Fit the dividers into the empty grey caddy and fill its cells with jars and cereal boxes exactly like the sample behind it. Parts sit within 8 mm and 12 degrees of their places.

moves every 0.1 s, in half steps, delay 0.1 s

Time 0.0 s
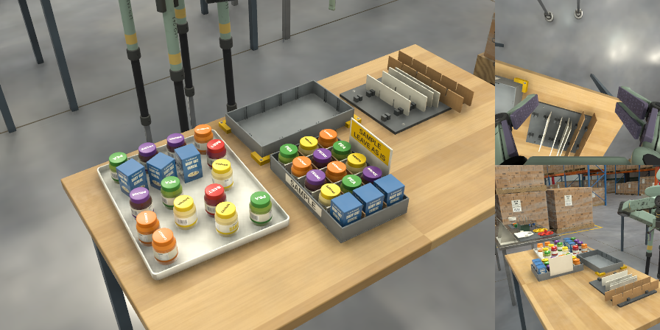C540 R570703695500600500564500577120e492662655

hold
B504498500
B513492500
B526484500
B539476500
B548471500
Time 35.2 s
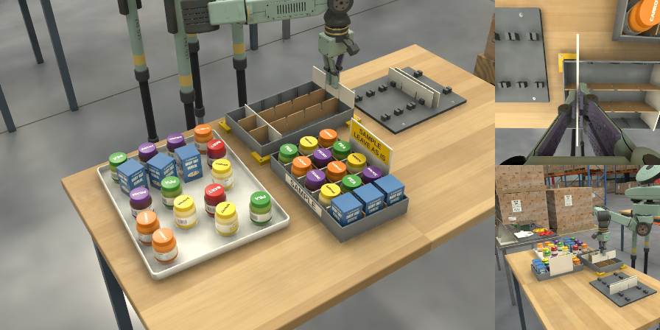C540 R552723610501600499415500447002e464669609

R389504467
R394502468
R396504467e412524541
R405508470e426530537
R428514478e448526528
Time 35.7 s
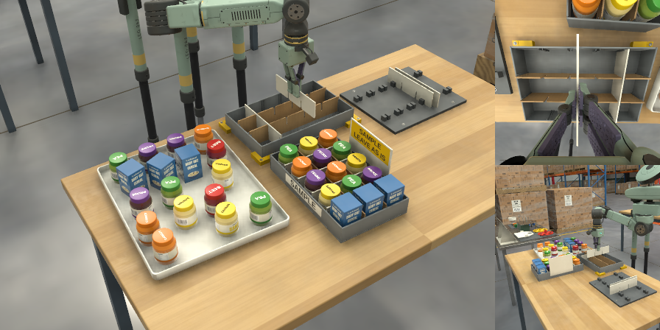C540 R524724602501600500415501447002e438674619

R454516487501500502500e467514521
R479510494
hold
hold
hold
R502510499
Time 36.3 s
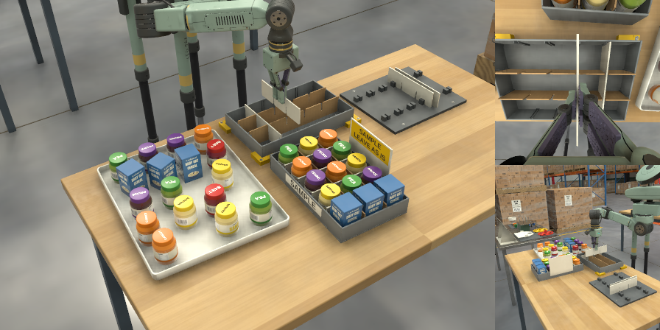C540 R516727599500600500415500447002e430678623

R502522499
R500528500
R500530500
R500530500
R500532500
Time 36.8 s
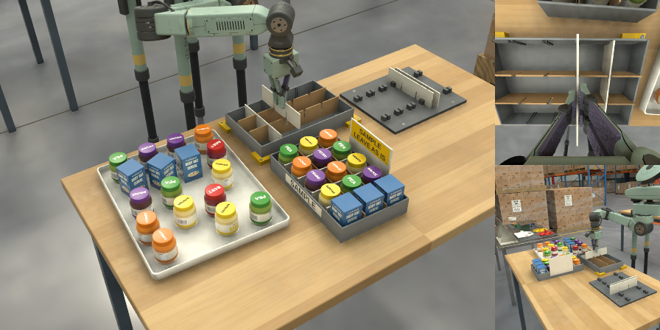C540 R516732599500600500415500447002e429680623

R500532500
R500532500
R500528500
R500524500
R500516500
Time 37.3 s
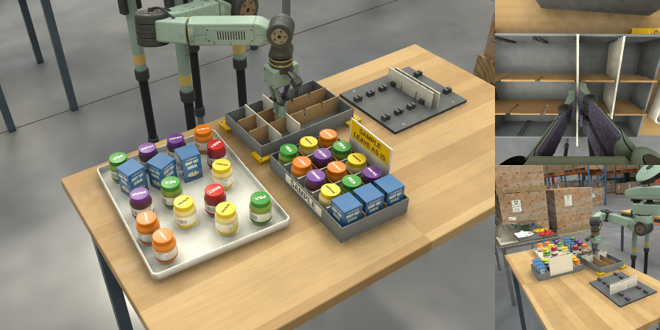C540 R516740599500600500415500447002e429684622

hold
hold
R500500500500500500510
R500500500500500500508
hold
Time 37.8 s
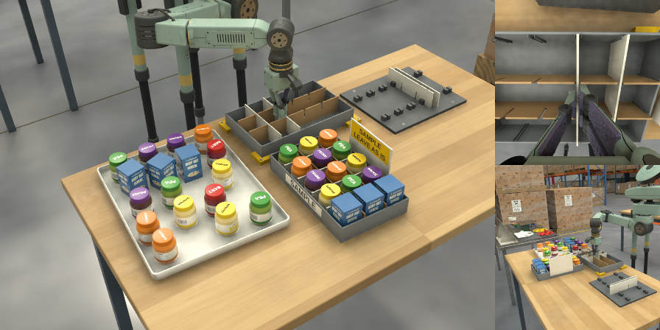C540 R516742599500600500415500447004e429685622

hold
R500498500
R500480500
R502458501
R512432505
